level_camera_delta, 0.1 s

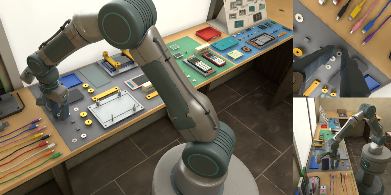R -295 740 675, 0 100 0, -88 0 47, 23. Base. Camera 760, 4 68 73, 100 -6 0

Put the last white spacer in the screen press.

R500503499500500500500
